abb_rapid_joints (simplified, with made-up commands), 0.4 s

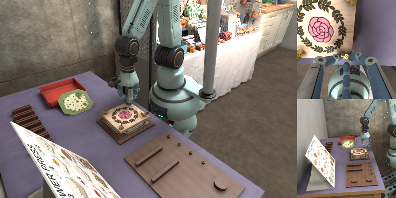R joints -8 -9 140 -3 37 128, 254 33 65, 0 -1 -100, -47 -88 0, 20, tips 0 -18 146, 15 9 147, -16 9 147. Torso joints 149. Base. Camera 690 650 560, -56 -62 -54, -75 66 1
MoveAbsJ [-7.6,-9.1,140.4,-3.0,37.4,127.9], v10, fine, tool0;
g_MoveTo 19.9;
Set_thumb [0.0,-18.2,146.3];
Set_index [14.7,9.1,146.7];
Set_middle [-15.9,9.2,146.9];
Set_torso [149.5];
Set_base [0.0,0.0,0.0];

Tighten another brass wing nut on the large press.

MoveAbsJ [-8.5,-8.9,140.1,-3.3,37.6,150.8], v20, fine, tool0;
g_MoveTo 18.0;
Set_thumb [0.0,-17.2,147.3];
Set_index [12.1,8.4,146.0];
Set_middle [-15.7,9.3,147.0];
